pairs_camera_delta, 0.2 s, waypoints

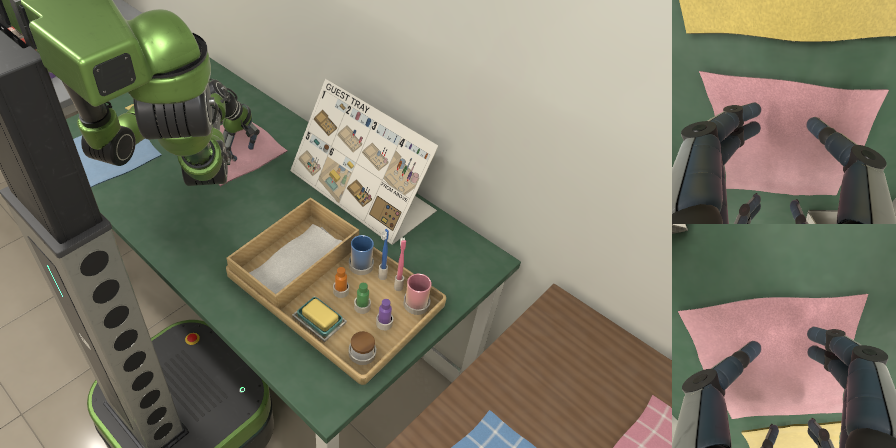R -287 -225 1955, -1 69 72, -76 47 -46, 51, tips 0 -34 145, 12 34 146, -12 34 146. L -398 -318 2044, 0 70 72, 76 -46 46, 50, tips 0 34 145, 12 -33 147, -12 -34 147. Base. Camera 1312, 0 -69 -72

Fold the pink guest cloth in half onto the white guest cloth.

R: position x=+0 y=+14 z=+15 rotation rx=+0.2 ry=+0.0 rz=+0.0 thumb thumb_x=+0 thumb_y=+0 thumb_z=+0 index index_x=+0 index_y=+0 index_z=+0 middle middle_x=+0 middle_y=+0 middle_z=+0 | L: position x=+0 y=+14 z=+15 rotation rx=+0.2 ry=+0.1 rz=-0.1 grip=+1 thumb thumb_x=+0 thumb_y=+0 thumb_z=+0 index index_x=+0 index_y=+0 index_z=+0 middle middle_x=+0 middle_y=+0 middle_z=+0 | base forward=+0 left=+0 turn_left=+0.0
